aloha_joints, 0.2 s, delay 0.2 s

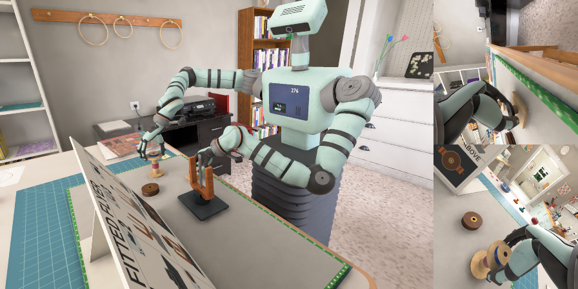R joints 91 61 -87 96 -137 67 -130, 603 -197 95, 0 0 -100, 100 -1 0, 55, tips 13 4 105, 18 71 106, 3 71 105. L joints 46 13 -45 102 41 -73 -17, 500 -87 38, 71 -1 -71, 1 100 0, 15, tips 13 -21 105, 13 -59 105, 5 -37 61. Torso joints 249. Base. Camera 851 541 426, -55 -75 -37, -80 60 -3
[0.802, 0.225, -0.787, 1.789, 0.722, -1.273, -0.298, 0.18, 0.013, -0.021, 0.105, 0.013, -0.059, 0.105, 0.005, -0.037, 0.061, 1.587, 1.059, -1.520, 1.669, -2.397, 1.168, -2.273, 0.68, 0.013, 0.004, 0.105, 0.018, 0.071, 0.106, 0.003, 0.071, 0.105, 0.249, 0.000, 0.000, 0.000]

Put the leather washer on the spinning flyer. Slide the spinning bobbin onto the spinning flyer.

[0.803, 0.226, -0.786, 1.789, 0.723, -1.275, -0.298, 0.00, 0.014, -0.036, 0.100, 0.015, -0.043, 0.101, 0.005, -0.037, 0.057, 1.587, 1.059, -1.520, 1.670, -2.397, 1.168, -2.273, 0.46, 0.014, 0.019, 0.104, 0.018, 0.063, 0.105, 0.003, 0.066, 0.104, 0.249, 0.000, 0.000, 0.000]
